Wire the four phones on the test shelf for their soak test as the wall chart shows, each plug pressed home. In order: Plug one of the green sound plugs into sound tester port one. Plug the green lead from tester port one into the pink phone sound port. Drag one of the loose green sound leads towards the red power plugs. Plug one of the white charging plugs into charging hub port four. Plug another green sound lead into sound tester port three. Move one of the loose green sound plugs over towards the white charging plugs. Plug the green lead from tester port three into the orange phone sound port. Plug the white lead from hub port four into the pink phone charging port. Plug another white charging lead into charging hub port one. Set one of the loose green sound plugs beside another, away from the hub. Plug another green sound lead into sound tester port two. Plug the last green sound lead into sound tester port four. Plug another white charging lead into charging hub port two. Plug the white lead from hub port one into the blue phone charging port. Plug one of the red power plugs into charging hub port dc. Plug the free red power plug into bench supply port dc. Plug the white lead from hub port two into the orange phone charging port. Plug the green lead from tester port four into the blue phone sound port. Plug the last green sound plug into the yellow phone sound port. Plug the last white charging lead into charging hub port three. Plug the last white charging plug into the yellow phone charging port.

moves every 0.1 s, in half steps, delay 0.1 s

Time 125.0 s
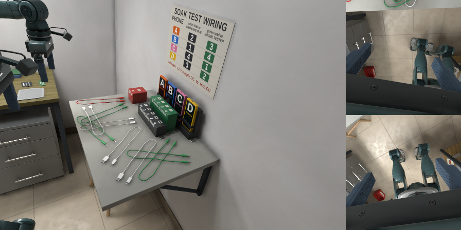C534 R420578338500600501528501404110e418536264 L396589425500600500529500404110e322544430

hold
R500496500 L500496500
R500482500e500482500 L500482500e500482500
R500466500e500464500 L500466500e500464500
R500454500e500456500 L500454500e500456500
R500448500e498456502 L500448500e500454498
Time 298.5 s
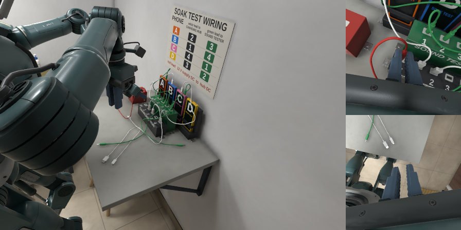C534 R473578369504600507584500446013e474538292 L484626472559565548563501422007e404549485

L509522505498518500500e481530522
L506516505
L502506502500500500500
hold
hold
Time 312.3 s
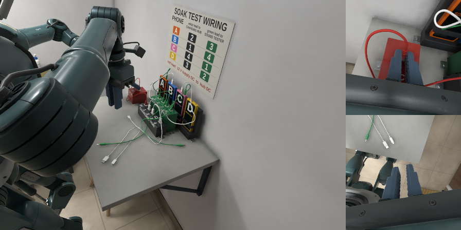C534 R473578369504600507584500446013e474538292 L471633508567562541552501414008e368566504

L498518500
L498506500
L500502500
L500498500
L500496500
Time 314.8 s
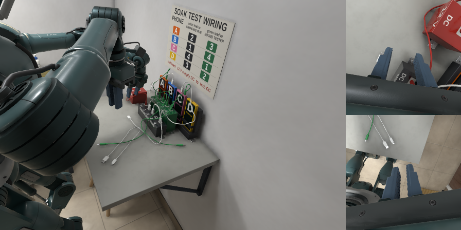C534 R473578369504600507584500446013e474538292 L466630476480597516559498581040e405568487

L511512457493404473500
L511510457497402473500
L509510459501402472500e476502517
L508510461505402472500
L508510463511404475500
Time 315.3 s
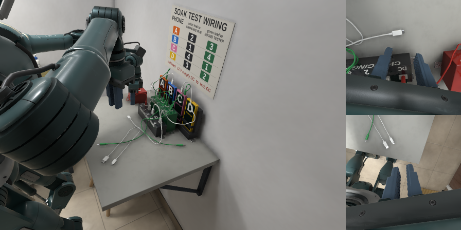C534 R473578369504600507584500446013e474538292 L469633464501600502471498596040e399571492

L508512465515404478500
L508512467518402480500
L507512473522402484500
L505514476525402489500
L504514480527402493500
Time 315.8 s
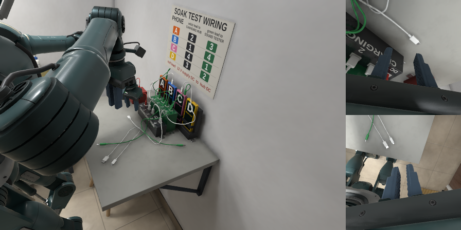C534 R473578369504600506584500446013e474538292 L471636455509596526407499536040e404572488

L504516486526402499500
L501518490526406503500
L499520494523418507500
L496522498517432506500e537518442
L496524502509460505500e520508464
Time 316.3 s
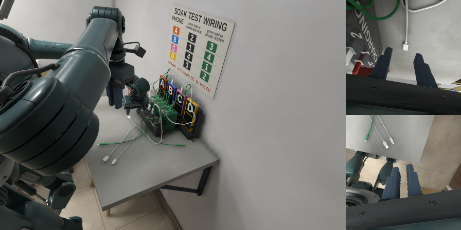C534 R473578369504600506584500446013e474538292 L471640452477587544412500453040e420577470

L498522504504484502500e508500485
L498514502
hold
hold
hold
L492512513500502500481
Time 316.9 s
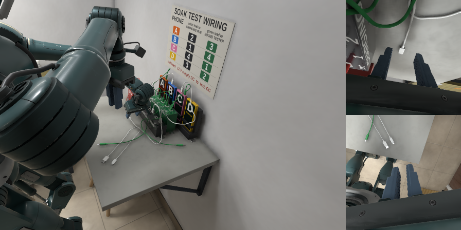C534 R473578369504600507584500446013e474538292 L471644453471585543418501442040e423578465

L483522524
L479526530500502500500
L481526528
L488524517500502500500
L495520507
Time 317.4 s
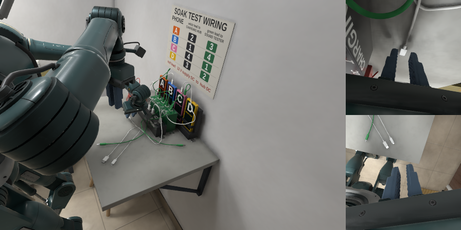C534 R473578369504600507584500446013e474538292 L467649459471586543417501444021e419580470

L500512502
L500506502
L500504500
L500504500500500500479
hold
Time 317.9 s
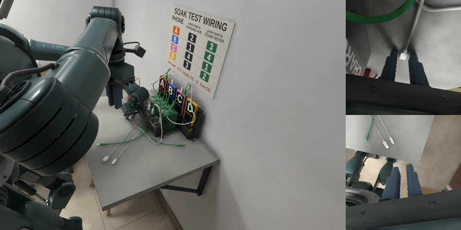C534 R473578369504600507584500446013e474538292 L466652460472585544417501444021e419582470

hold
hold
hold
hold
L497486506
L495466509500502500500
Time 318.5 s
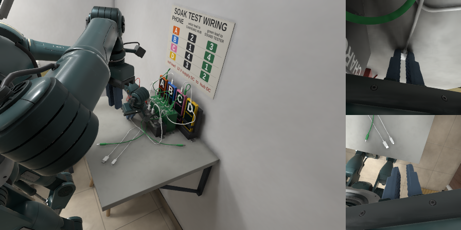C534 R473578369504600507584500446013e474538292 L466652460472585544417501444011e419582470

L494446513500516500500
L496438516500534500500
L500446518496554500500
L502458514492568499500
L505464513486574498500
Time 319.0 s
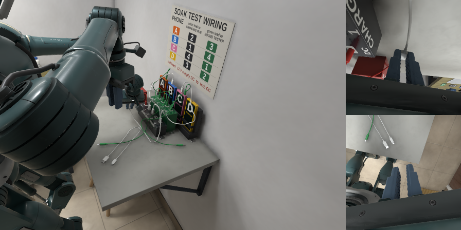C534 R473578369504600507584500446013e474538292 L466638464487586548404501473011e414573478

L507466511482576498500
L509466513482576502500
L511466513481576504500e443474542
L511466513481576508500e448476534
L511466513483578512500
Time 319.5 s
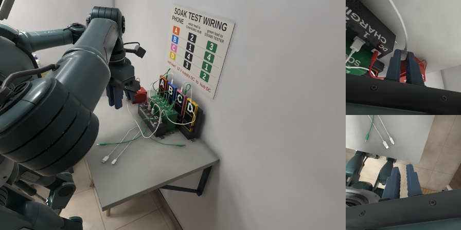C534 R473578369504600507584500446013e474538292 L468629467515594532410500543011e400564491

L514466516484578514500
L516468516484576514500
L516468516488576517500
L516468518492576519500
L516468518494576521500
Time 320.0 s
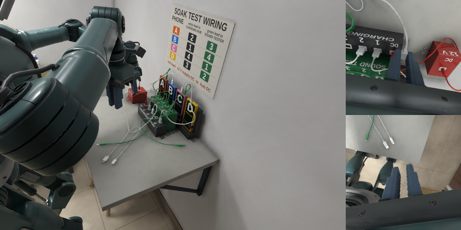C534 R473578369504600507584500446013e474538292 L472620471514599507460499592011e393562495

L518468516498578522500
L518470518501578522500
L518470518503576523500
L520470520506576521500
L522472521510576521500
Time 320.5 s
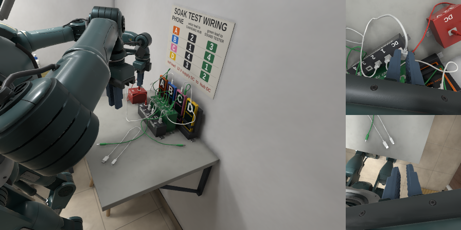C534 R473578369504600506584500446013e474538292 L476611477494600503531499595011e403559488

L524474521514576520500
L524474523516576518500
L524474523518576516500
L526476523521576512500
L528478523523576511500
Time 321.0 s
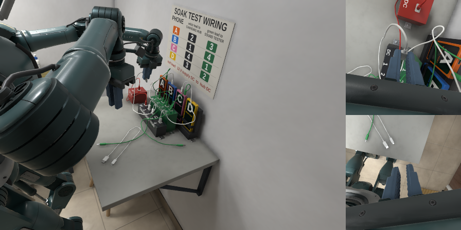C534 R473578369504600506584500446013e474538292 L483604482486596526586499551011e415555475

L527480525525576509500
L527480525526576505500
L528482523526574501500e473474525
L529482525527574495500
L530484523525574493500
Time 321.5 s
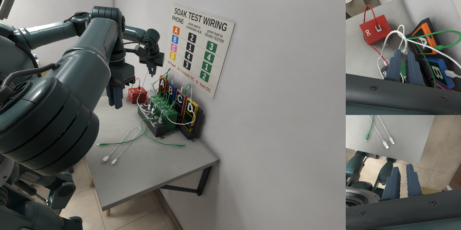C534 R473578369504600507584500446013e474538292 L491598489509585551598500482011e413550476

L530486523525574489500
L527488525524572485500
L528490523522572480500
L528494523523566476500
L530504523523544470500
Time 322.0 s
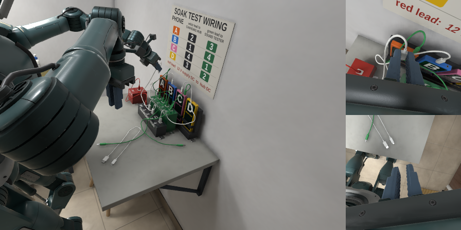C534 R473578369504600507584500446013e474538292 L499595495556569547564501423011e398548489

L530514521522520468500
L523522513512506479500
L515522508505502493500
L507514505
hold
